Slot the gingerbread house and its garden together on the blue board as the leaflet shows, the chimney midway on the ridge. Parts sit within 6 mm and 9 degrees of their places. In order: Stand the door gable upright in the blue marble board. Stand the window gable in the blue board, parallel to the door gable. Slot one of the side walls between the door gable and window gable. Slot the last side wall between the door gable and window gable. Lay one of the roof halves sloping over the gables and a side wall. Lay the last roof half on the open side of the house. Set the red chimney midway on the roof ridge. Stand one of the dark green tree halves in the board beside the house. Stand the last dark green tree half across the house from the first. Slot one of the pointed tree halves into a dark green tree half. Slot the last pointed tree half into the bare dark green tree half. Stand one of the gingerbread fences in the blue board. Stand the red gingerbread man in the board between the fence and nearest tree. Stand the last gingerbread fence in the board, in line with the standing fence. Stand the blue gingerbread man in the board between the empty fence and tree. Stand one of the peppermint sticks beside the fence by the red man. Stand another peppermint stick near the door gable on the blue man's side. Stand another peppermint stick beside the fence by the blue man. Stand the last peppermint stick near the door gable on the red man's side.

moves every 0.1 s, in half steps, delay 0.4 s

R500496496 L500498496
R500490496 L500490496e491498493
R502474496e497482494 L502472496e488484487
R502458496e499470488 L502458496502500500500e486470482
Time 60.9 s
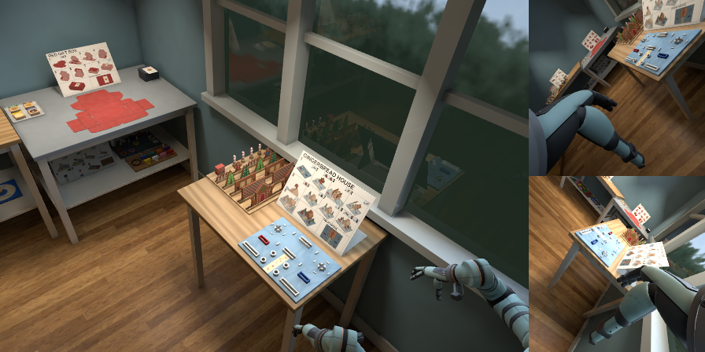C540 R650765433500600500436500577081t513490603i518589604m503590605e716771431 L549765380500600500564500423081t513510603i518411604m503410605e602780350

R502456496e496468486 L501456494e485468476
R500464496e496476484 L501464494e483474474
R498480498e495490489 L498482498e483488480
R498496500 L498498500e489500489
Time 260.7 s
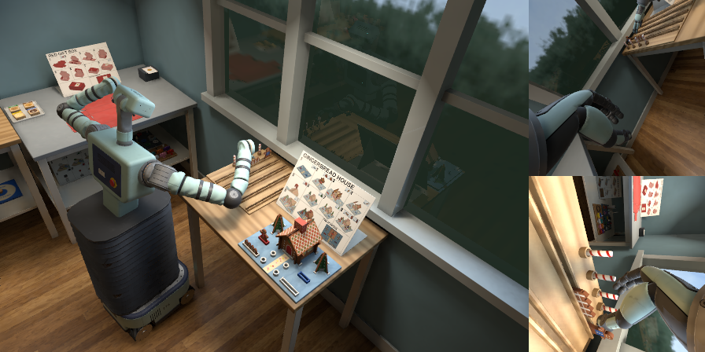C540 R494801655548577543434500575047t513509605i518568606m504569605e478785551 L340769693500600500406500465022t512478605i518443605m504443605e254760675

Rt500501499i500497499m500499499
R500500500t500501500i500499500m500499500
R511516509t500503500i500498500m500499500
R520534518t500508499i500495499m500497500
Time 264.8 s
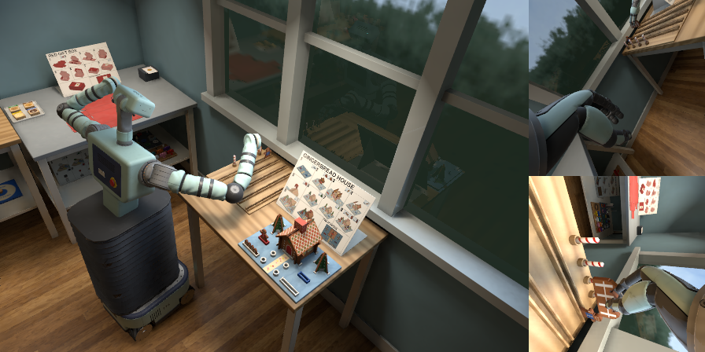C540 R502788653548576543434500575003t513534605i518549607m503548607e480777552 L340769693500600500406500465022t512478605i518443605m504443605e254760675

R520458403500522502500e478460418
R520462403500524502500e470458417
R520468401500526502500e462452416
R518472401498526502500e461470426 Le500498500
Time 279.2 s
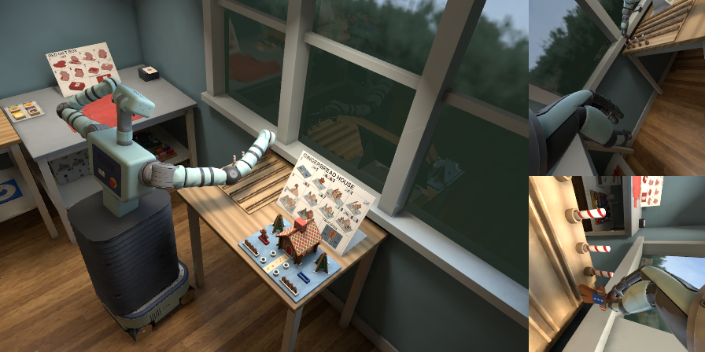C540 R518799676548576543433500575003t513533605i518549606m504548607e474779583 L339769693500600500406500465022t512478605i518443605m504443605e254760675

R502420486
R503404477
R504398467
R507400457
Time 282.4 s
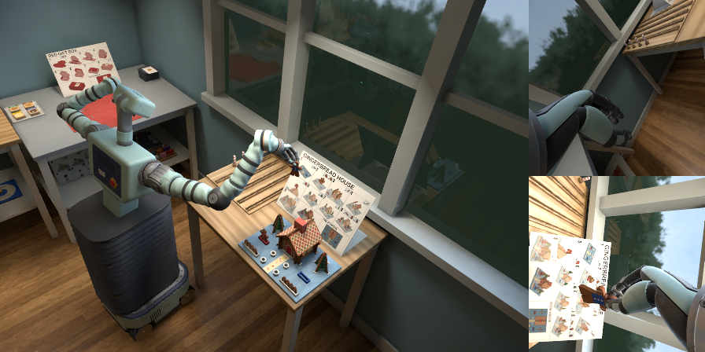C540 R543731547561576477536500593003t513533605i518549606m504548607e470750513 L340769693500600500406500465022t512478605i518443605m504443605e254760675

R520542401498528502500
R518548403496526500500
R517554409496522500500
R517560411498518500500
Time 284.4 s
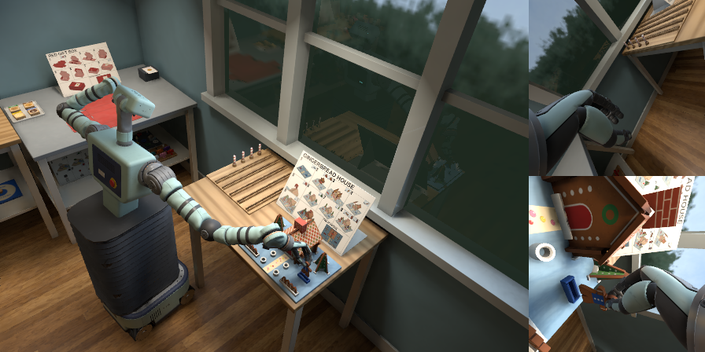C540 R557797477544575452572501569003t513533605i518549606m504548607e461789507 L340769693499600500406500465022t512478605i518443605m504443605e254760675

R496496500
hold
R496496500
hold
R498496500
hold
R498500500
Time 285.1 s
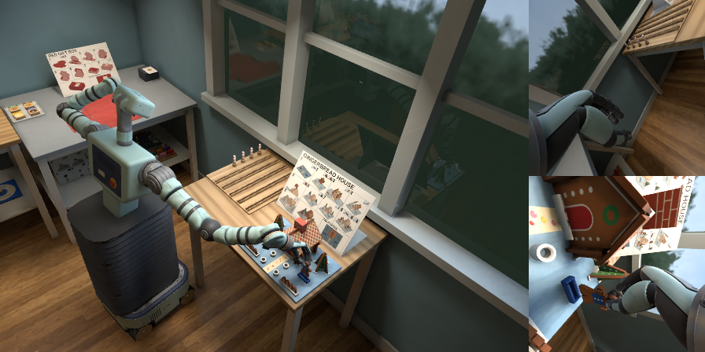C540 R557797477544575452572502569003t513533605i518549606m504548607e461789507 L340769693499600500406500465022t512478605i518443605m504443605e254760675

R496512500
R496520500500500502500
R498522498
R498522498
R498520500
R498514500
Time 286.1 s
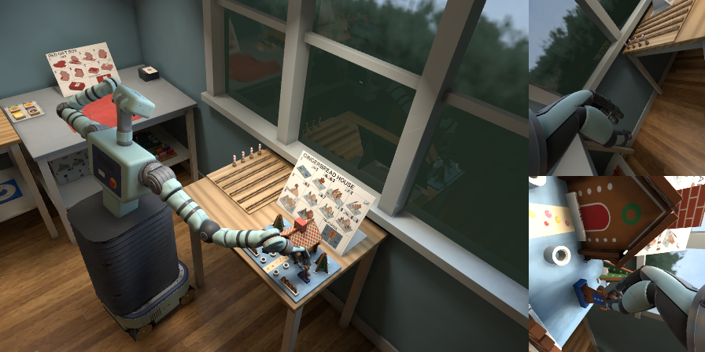C540 R557804477544576452572502569003t513533605i518549606m504548607e460792508 L340769693500600500406500465022t512478605i518443605m504443605e254760675

Rt500500499i500501500m500501500
Rt500501500i500502500m500502500
Rt500499500i500503500m500503500
Rt500498500i500503500m500503500
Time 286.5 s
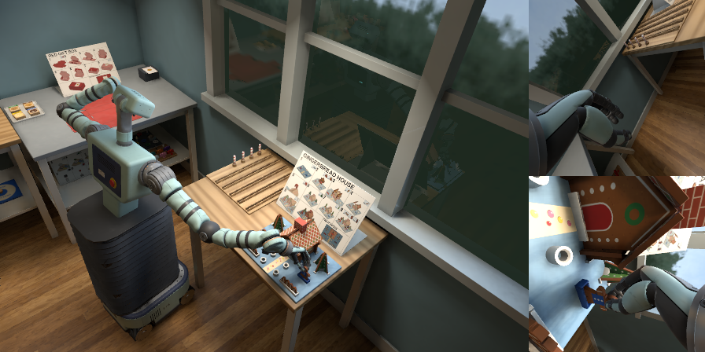C540 R557805477544576452572502569004t513532605i518548606m504548607e460792508 L340769693500600500406500465022t512478605i518443605m504443605e254760675

Rt500494500i500505500m500505500
Rt500491499i500508499m500508499
Rt500490499i500508499m500508499
Ri500505499m500505499
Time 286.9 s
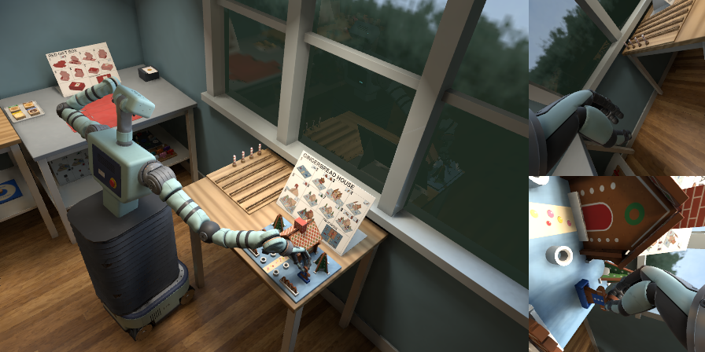C540 R557805477544576452572502569006t513531605i518550606m504550607e460792508 L340769693500600500406500465022t512478605i518443605m504443605e254760675

Rt500496500
Rt500499500i499500500
hold
hold
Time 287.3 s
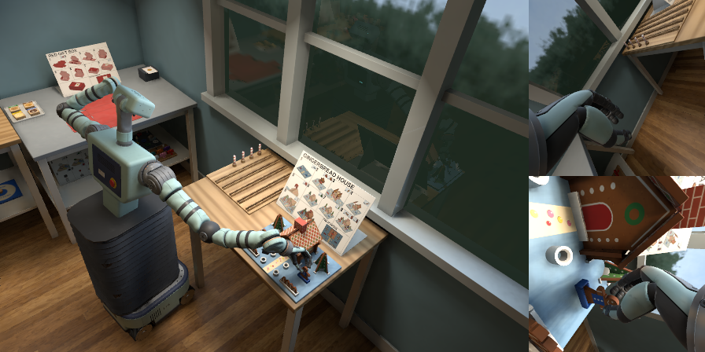C540 R557805477544576452572502569024t513522604i518558605m504558606e460792508 L340769693500600500406500465022t512478605i518443605m504443605e254760675

R496494500
R487480510
R478462521
R479436523e502500504
R485414522
R484406532
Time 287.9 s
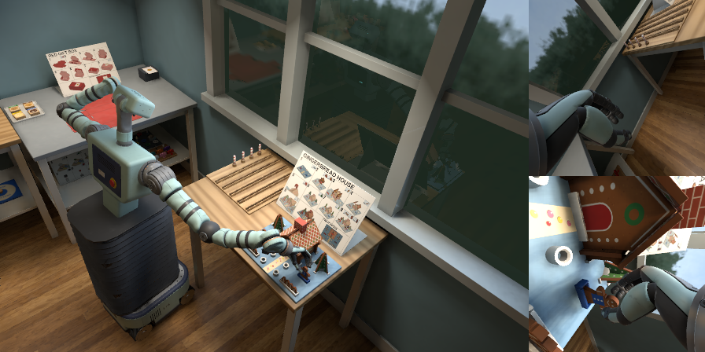C540 R556805478544576452572502569027t513520604i517559605m504559605e459793508 L340769693500600500406500465022t512478605i518443605m504443605e254760675

R477408545
R471416556
R466424567502498500500
R463434575504494502500
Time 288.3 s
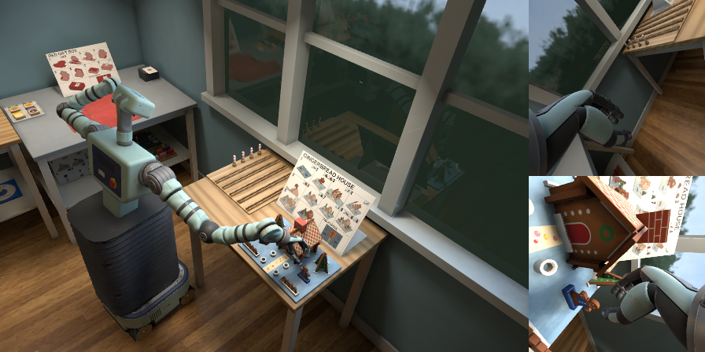C540 R553792482544576452572502569027t513520604i517559605m504559605e460792508 L340769693499600500406500465022t512478605i518443605m504443605e254760675

R461442579507490505500
R460450583507486507500
R458456586509484509500
R456460586509482511500e508474499
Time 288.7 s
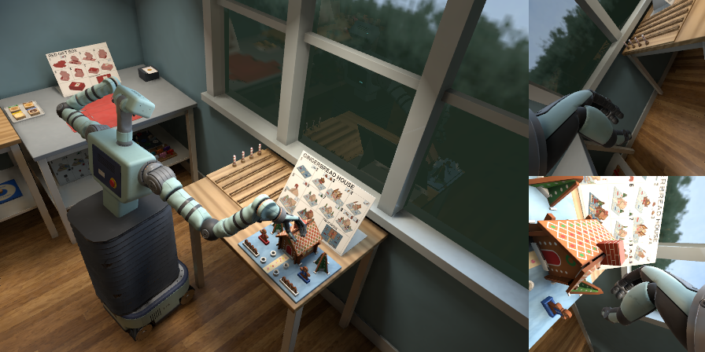C540 R547774494544576452572502569027t513520604i517559605m504559605e462788508 L340769693499600500406499465022t512478605i518443605m504443605e254760675

R456464588509482511500
R457468590509480511500
R455474592510480513500
R455476592510478513500
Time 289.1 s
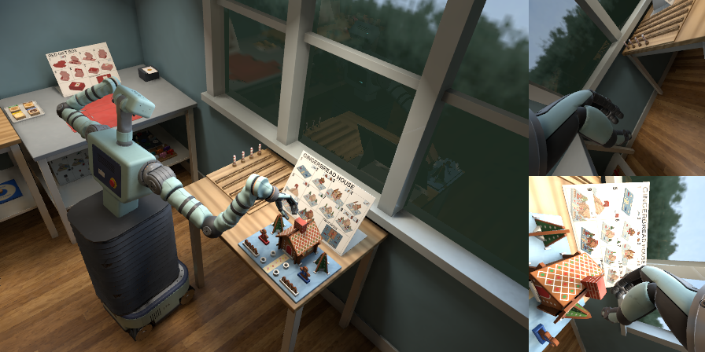C540 R539764513545580459566502575027t513520604i517559605m504559605e463784508 L340769693499600500406499465022t512478605i518443605m504443605e254760675

R457480592510478513500
R457484592510478515500e511466507
R455486594510478515500
R455488594510478515500
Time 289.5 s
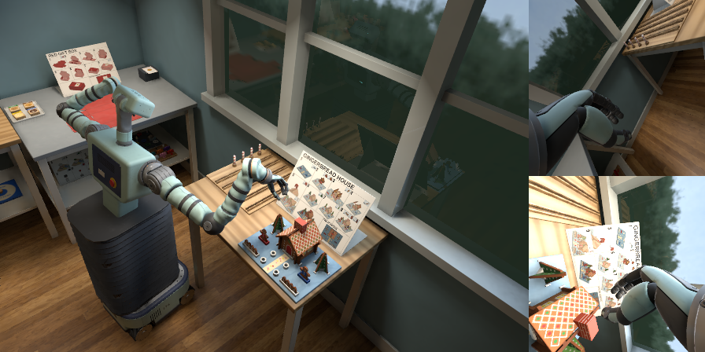C540 R530757533543585469555502584027t513520604i517559605m504559605e464777506 L340769693499600500406499465022t512478605i518443605m504443605e254760675

R455490592508476515500
R455494594508476515500
R455496594508478517500
R455498594508478517500e513458523
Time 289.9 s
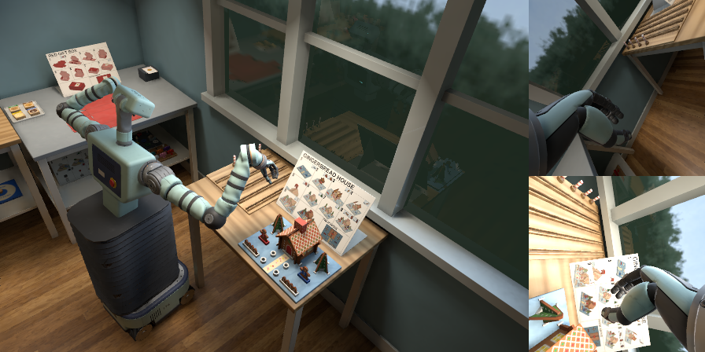C540 R522754551539590479543502590027t513520604i517559605m504559605e466769506 L340769693499600500406500465022t512478605i518443605m504443605e254760675

R455500594506478515500e511452525
R457504596506476515500e507442525
R457506594506478515500m500499500e501428526
R464508581506482513500e510458533
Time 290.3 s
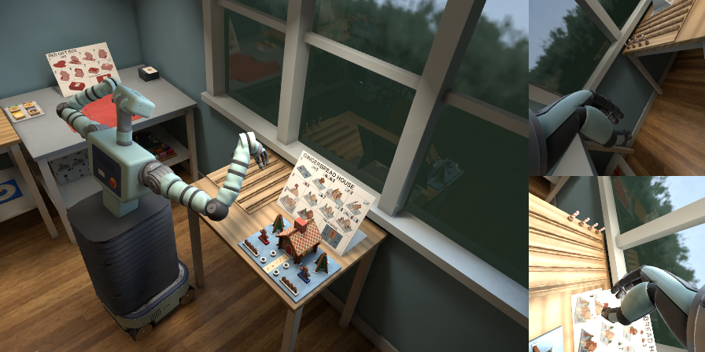C540 R512753572532594489527502596027t513520604i517559605m504559605e468759509 L340769693499600500406500465022t512478605i518443605m504443605e254760675

R468508570505484511500e533512552
R469510574505484511500
R466514583503484512500
R460522589502482514500
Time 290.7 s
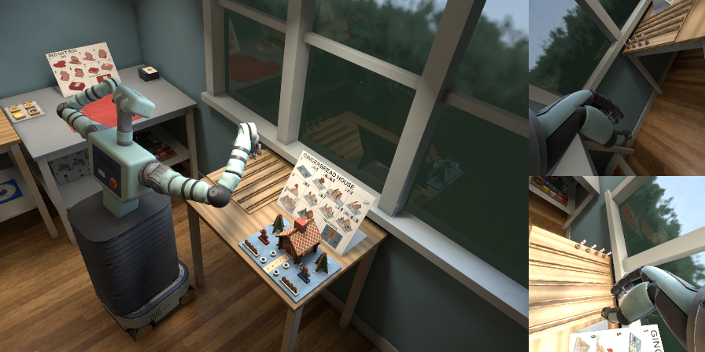C540 R501755596520598496509502600027t513520604i517559605m504559605e469745515 L340769693499600500406499465022t512478605i518443605m504443605e254760675

R457524592501482512500
R457528590501482512500
R458536586499484512500
R460542581501486508500
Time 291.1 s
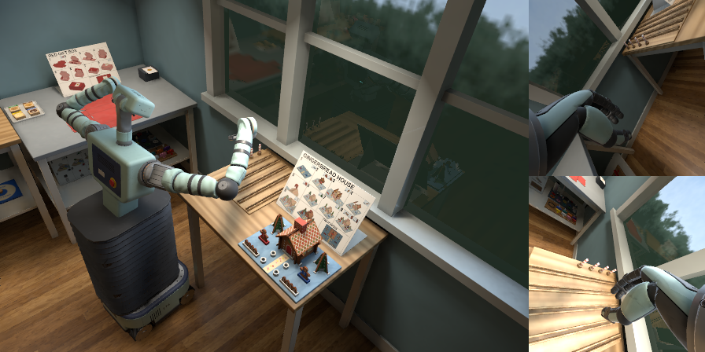C540 R494758613512599500497501600026t513520604i517559605m504558605e477750528 L340769693499600500406499465022t512478605i518443605m504443605e254760675

R463550579502492504500
R467558573
R470568564502500502500e493554557
R474576553
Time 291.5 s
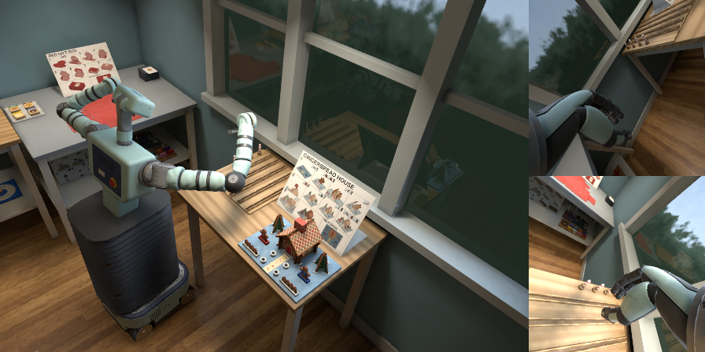C540 R485765633502600499484501599026t513520604i517559605m504558605e482757548 L340769693500600500406500465022t512478605i518443605m504443605e254760675

R481580539
R489576524
R493564509
R496546500
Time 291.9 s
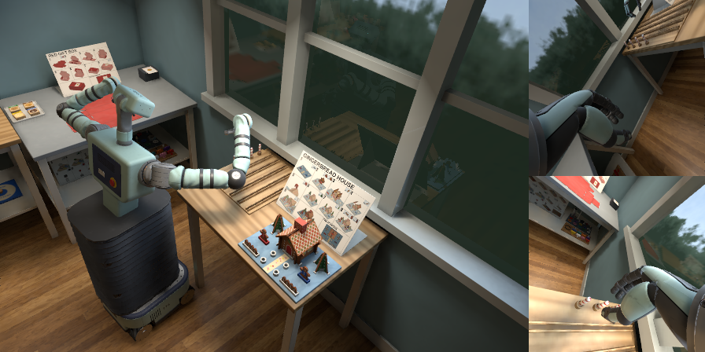C540 R478776648500600500480500598026t513520604i517559605m504558605e482766562 L340769693500600500406500465022t512478605i518443605m504443605e254760675

R500524498500500500500
hold
hold
hold
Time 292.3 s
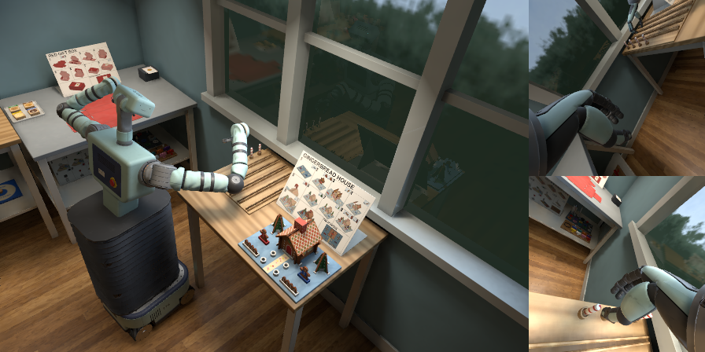C540 R474794656499600500480500598026t513520604i517559605m504558605e480777565 L339769693500600500406500465022t512478605i518443605m504443605e254760675

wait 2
R502496496
hold
R500498496
hold
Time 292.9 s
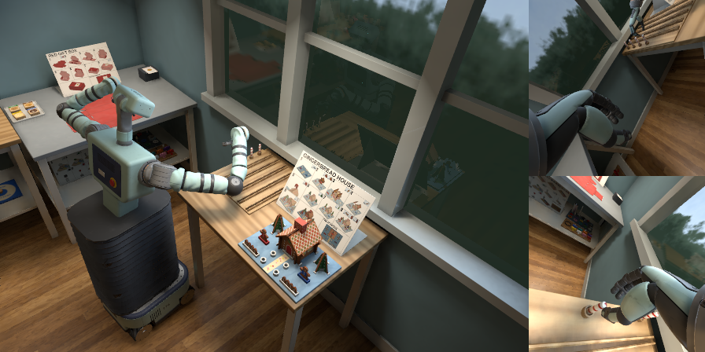C540 R474799656500600500480500598026t513520604i517559605m504558605e479779565 L339769693500600500406500465022t512478605i518443605m504443605e254760675

hold
R498518498
R498540498
R498546496
R498542496500500498500
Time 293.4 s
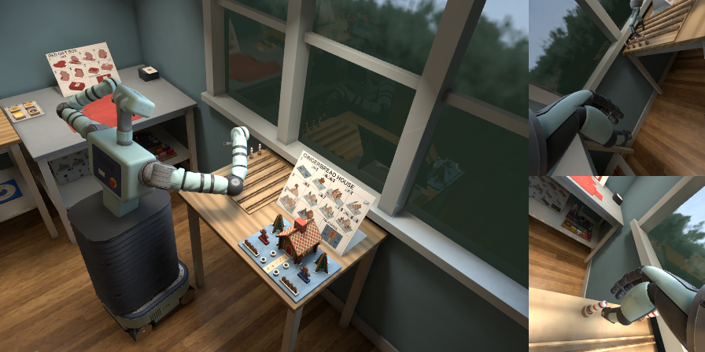C540 R474799656500600500480500598026t513520604i517559605m504558605e479779565 L340769693500600500406500465022t512478605i518443605m504443605e254760675

R498524498
R500504498
hold
hold
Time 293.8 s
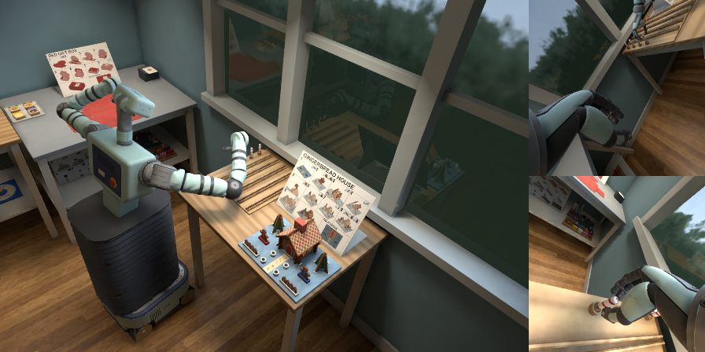C540 R474806656500600500480500598026t513520604i517559605m504558605e478783564 L339769693500600500406500465022t512478605i518443605m504443605e254760675

Rt501506500i501497500m500496500
Rt500505501m499496501
Rt500505501i501496501
Rt500506500i500497500m500496500
Rt501508499i500497500m500495499
